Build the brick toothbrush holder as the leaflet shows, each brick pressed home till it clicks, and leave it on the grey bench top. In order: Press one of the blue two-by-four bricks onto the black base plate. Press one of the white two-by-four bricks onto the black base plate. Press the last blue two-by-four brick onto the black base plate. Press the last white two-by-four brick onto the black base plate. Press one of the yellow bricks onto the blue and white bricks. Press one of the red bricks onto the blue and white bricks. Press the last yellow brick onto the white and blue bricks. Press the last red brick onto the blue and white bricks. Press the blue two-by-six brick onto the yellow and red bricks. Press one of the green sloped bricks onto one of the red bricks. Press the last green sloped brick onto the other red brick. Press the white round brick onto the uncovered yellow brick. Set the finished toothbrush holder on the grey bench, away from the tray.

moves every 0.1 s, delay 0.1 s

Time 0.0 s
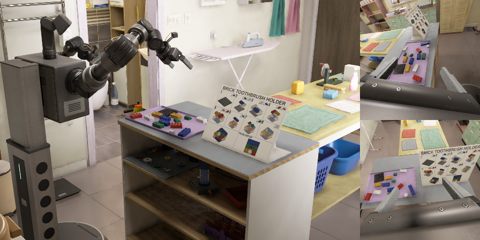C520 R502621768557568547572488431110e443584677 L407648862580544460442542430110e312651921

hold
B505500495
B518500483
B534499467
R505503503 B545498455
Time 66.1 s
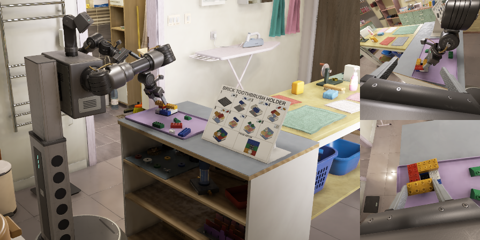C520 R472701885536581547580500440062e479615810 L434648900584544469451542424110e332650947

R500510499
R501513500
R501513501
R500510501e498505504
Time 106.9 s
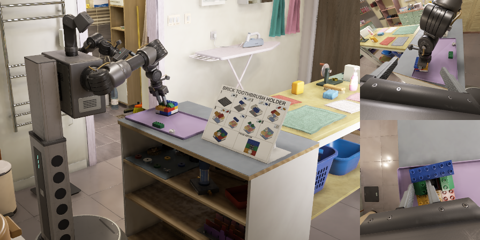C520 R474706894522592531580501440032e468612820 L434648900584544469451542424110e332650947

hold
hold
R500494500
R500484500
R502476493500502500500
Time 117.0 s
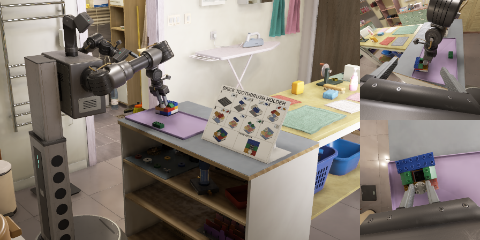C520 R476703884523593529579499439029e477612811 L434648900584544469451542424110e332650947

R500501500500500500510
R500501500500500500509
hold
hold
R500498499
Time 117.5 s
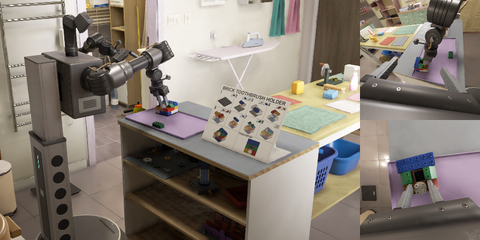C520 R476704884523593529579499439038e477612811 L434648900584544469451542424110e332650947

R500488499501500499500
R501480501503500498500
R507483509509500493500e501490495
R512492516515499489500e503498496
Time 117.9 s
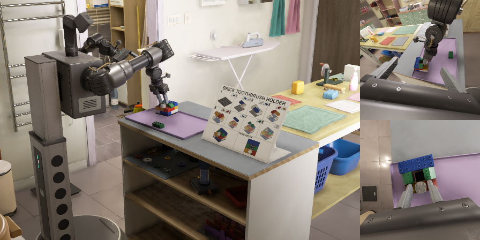C520 R476699884525592531579499439038e477609810 L434648900584544469451542424110e332650947

R512500517515499489500
R509503512512500492500
R505502507507500496500
hold
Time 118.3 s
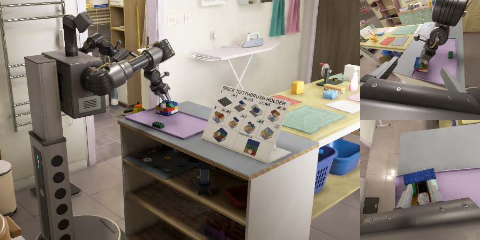C520 R480698890536580547580499439038e478610809 L434648900584544469451541424110e332650947

hold
hold
hold
R500500499500500500540
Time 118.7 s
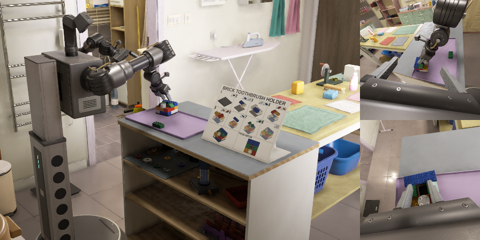C520 R481698890537579549580500440038e478611809 L434648900584544469451542424110e332650947

R500500499500500500540
R500500500500500500540
R500500500500500500540
R499500500500500500540
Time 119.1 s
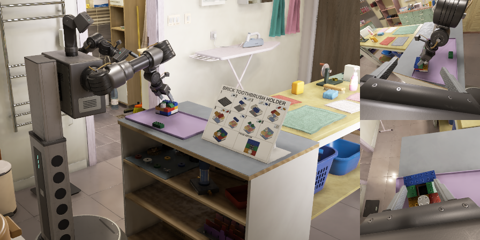C520 R481698890537579549580500440077e479611809 L434648900584544469451542424110e332650947

hold
R500500500
hold
R500505499
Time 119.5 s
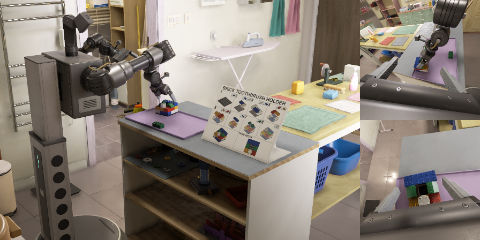C520 R481698890537579549580500440110e478611809 L434648900584544469451542424110e332650947

R500513499
R500522499
R500529500
R500530500
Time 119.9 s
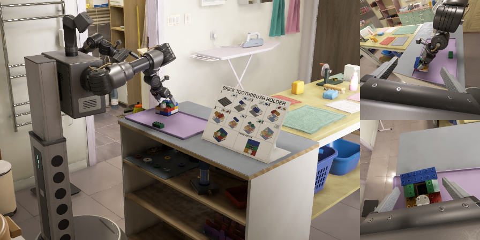C520 R481705890537579549580500440110e479614810 L434648900584544469451542424110e332650947

R500523500
R500513500
hold
hold
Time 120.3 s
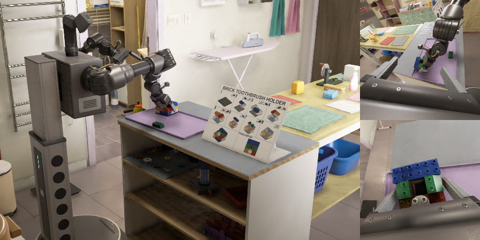C520 R481713890537579549580500439110e479622811 L434648900584544469451542424110e332650947

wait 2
R500501500500500500479
R500502500
R499502500
hold
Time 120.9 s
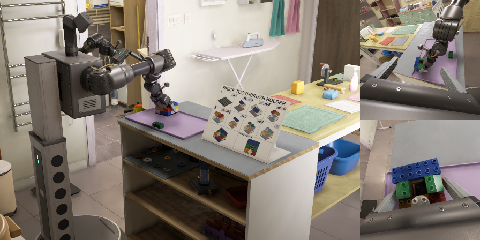C520 R481713890537579549580500439110e479622811 L434648900584544469451542424110e332650947

hold
R500500499
hold
hold
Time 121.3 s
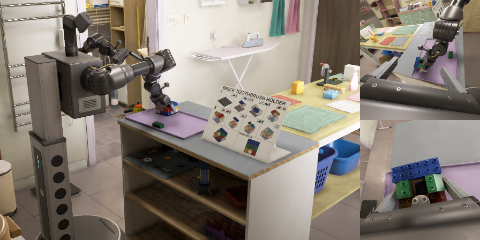C520 R480714890537579549580500440101e479623812 L434648900584544469451542424110e332650947

hold
hold
R500491500e498490500
R502481502500500500504
R510476510500499500500
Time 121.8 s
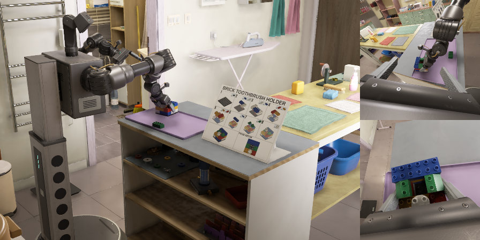C520 R481713890537579549580500440095e479621812 L434649900584544469451541424110e332650947

R520480519500498500500
R530488529500497500500
R535496535500497500500
R538500537500497499500
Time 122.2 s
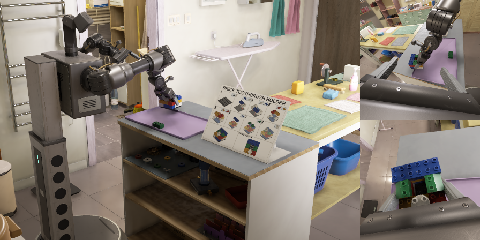C520 R488705897536579550581500442095e478618812 L434648899584544470451542424110e332650947

R537502537501497499500
R529509529501497499500
R521517520501497499500
R512520511e492529509
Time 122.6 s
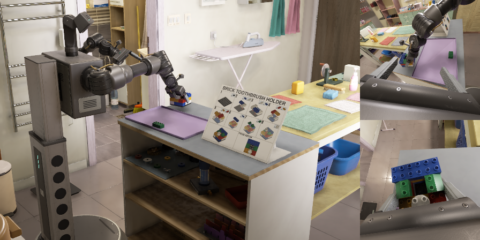C520 R503707912534579551584500445095e473627819 L434648900584544470451542424110e332650947

R505519504e497524504
R501514500500500500500e499516499
R499508499e501511499
R500503499e501505499
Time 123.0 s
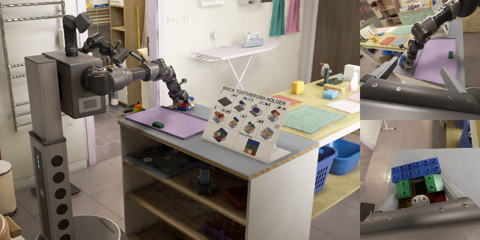C520 R506714915533579552585499447095e470637821 L434649900584544470451541424110e332650947

hold
hold
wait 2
R500502500500500500515
hold
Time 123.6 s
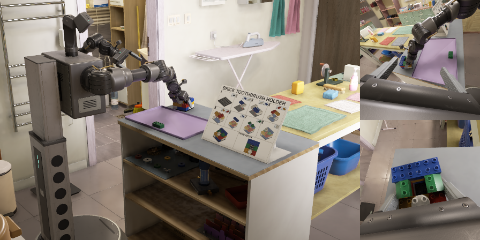C520 R506715914533579552585500447095e471638821 L434648900584544469451542424110e332650947

hold
hold
R500499500
R499491499
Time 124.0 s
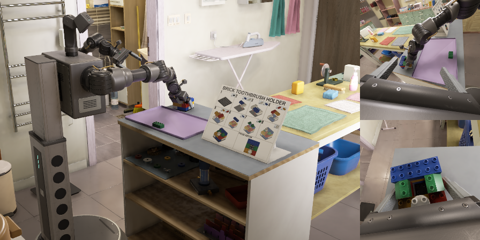C520 R506715915533579552585500447110e471638821 L434649900584544469451541424110e332650947

R499481499
R500469500
R500458500
R496452494
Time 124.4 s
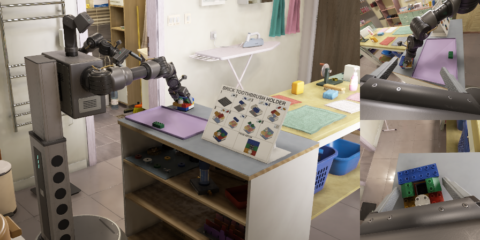C520 R506706914533579552585500447110e472633820 L434648900584544469451542424110e332650947

R491450485
R486460476
R482474471
R483487473
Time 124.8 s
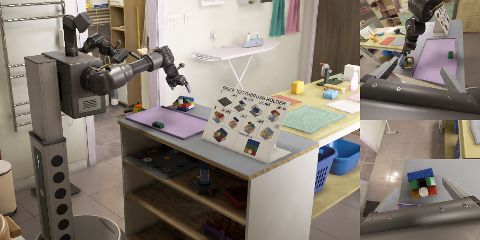C520 R501688908533578552585500447110e477618813 L434648900584544469451542424110e332650947

R487493479
R493497488e504490492
R497500495
R499500499
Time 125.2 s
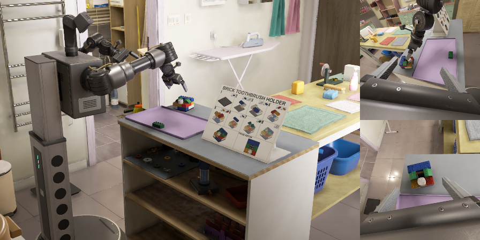C520 R497685900533578552585500447110e482612806 L434648900584544469451542424110e332650947

hold
hold
hold
hold
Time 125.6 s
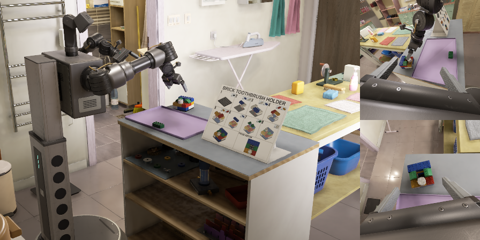C520 R497685900533579552585500447110e482611806 L434648900584544469451542424110e332650947

hold
hold
hold
hold
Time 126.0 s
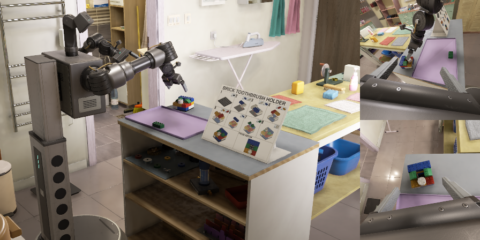C520 R497685900533579552585500447110e482611806 L434648900584544469451542424110e332650947

done
